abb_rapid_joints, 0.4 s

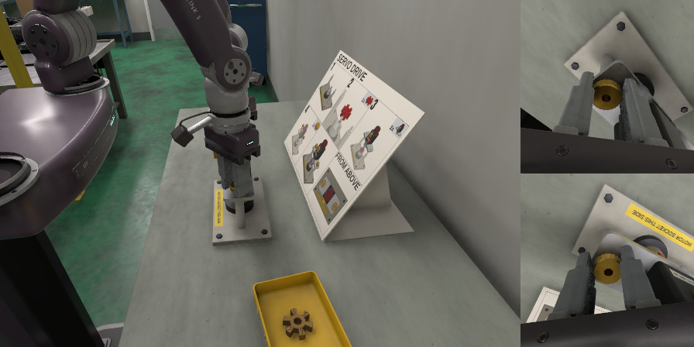R joints -22 20 34 101 0 26 -15, 382 -57 122, -1 0 -100, -61 79 0, 28. L joints -16 21 32 103 0 25 -126, 395 94 121, 0 0 -100, 61 -79 -1, 29. Torso joints 788. Base. Camera 379 -579 489, 8 83 -55, 99 -12 -4
T_ROB_R: MoveAbsJ [-22.3,20.1,33.7,101.1,-0.1,25.6,-15.2], vmax, fine, tool0;
T_ROB_R: g_MoveTo 28.2;
T_ROB_L: MoveAbsJ [-16.1,21.1,31.9,102.6,-0.5,24.7,-125.9], vmax, fine, tool0;
T_ROB_L: g_MoveTo 28.9;
Set_torso [788.2];
Set_base [0.0,0.0,0.0];

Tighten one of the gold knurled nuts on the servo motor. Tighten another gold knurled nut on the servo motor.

T_ROB_R: MoveAbsJ [-21.7,20.5,33.6,100.8,0.2,25.5,-53.2], vmax, fine, tool0;
T_ROB_R: g_MoveTo 38.2;
T_ROB_L: MoveAbsJ [-15.7,20.5,32.3,103.1,0.1,24.4,-89.5], vmax, fine, tool0;
T_ROB_L: g_MoveTo 43.9;
Set_base [0.2,-0.1,0.0];
